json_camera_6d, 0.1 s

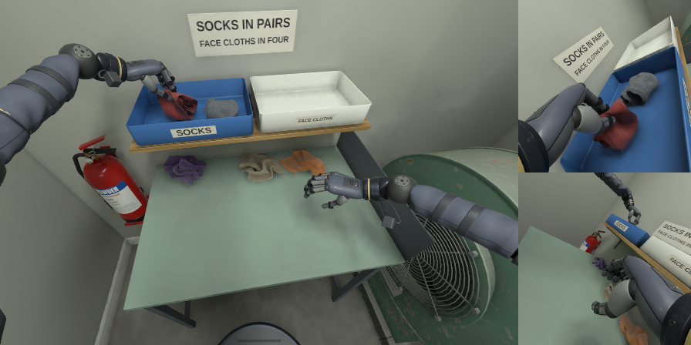R 179 84 653, -47 45 76, -82 -54 -19, 56, tips 15 11 124, 21 82 125, 4 82 125, -12 83 122, -27 85 109. L -273 -247 657, 29 39 87, -65 75 -11, 3, tips 21 -34 125, 22 -54 127, 5 -51 127, -13 -47 122, -28 -49 109. Base. Head 0 49. Camera 1559, 0 -66 -75
{"right": {"position": [0.179, 0.084, 0.653], "rotation": [-0.328, 0.709, -0.624, -0.818, -0.544, -0.188], "gripper": 0.056, "thumb": [0.015, 0.011, 0.124], "index": [0.021, 0.082, 0.125], "middle": [0.004, 0.082, 0.125], "ring": [-0.012, 0.083, 0.122], "little": [-0.027, 0.085, 0.109]}, "left": {"position": [-0.273, -0.247, 0.657], "rotation": [0.698, 0.536, -0.474, -0.652, 0.749, -0.113], "gripper": 0.003, "thumb": [0.021, -0.034, 0.125], "index": [0.022, -0.054, 0.127], "middle": [0.005, -0.051, 0.127], "ring": [-0.013, -0.047, 0.122], "little": [-0.028, -0.049, 0.109]}, "base": [0.000, 0.000, 0.000], "head": [0.000, 0.849]}

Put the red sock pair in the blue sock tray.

{"right": {"position": [0.179, 0.084, 0.653], "rotation": [-0.328, 0.710, -0.623, -0.818, -0.543, -0.188], "gripper": 0.056, "thumb": [0.015, 0.012, 0.124], "index": [0.021, 0.082, 0.125], "middle": [0.004, 0.083, 0.125], "ring": [-0.012, 0.083, 0.122], "little": [-0.027, 0.085, 0.109]}, "left": {"position": [-0.279, -0.238, 0.653], "rotation": [0.711, 0.527, -0.466, -0.651, 0.743, -0.153], "gripper": 0.001, "thumb": [0.020, -0.076, 0.104], "index": [0.018, -0.027, 0.114], "middle": [0.005, -0.037, 0.119], "ring": [-0.013, -0.047, 0.121], "little": [-0.028, -0.049, 0.109]}, "base": [0.000, 0.000, 0.000], "head": [0.002, 0.846]}
